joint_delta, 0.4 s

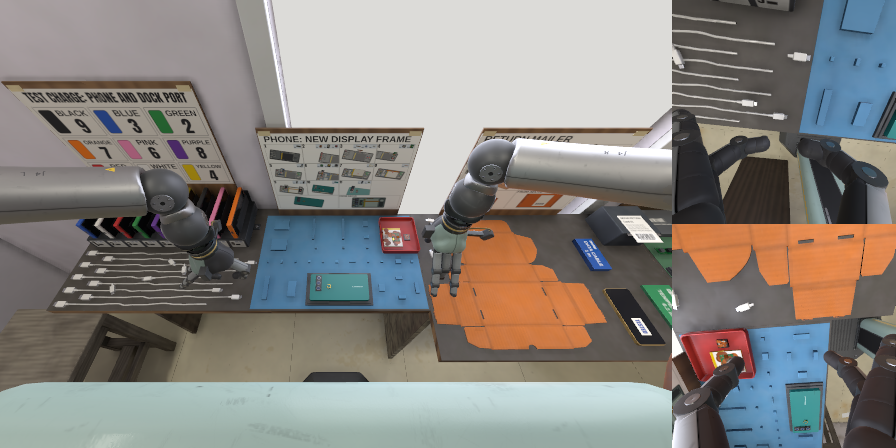R joints 92 51 -109 114 -73 -6 -27, 455 -255 127, 1 0 -100, -100 1 -1, 92, tips 0 -56 145, 23 103 129, 0 54 147, -23 103 129. L joints 98 55 -122 122 -66 -10 -115, 407 280 104, 0 1 -100, 4 -100 -1, 28, tips 0 24 129, 23 -99 132, 0 -22 131, -23 -103 129. Torso joints 810. Base. Head 0 54. Camera 128 0 725, 59 0 -81, 0 -100 0

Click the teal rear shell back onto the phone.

done
